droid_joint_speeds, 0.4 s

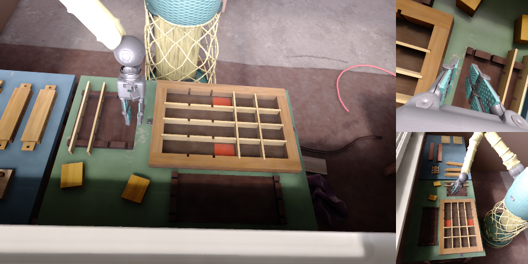R joints 138 43 22 125 77 44 87, 677 -304 82, 35 -7 -93, -21 -98 -1, 26. Torso joints 650. Camera 1185 -270 836, -48 19 -86, 21 97 10

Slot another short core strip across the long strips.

[0.28, 0.37, -0.37, 0.00, -0.03, -0.03, -0.42, 0.77, 0.000]
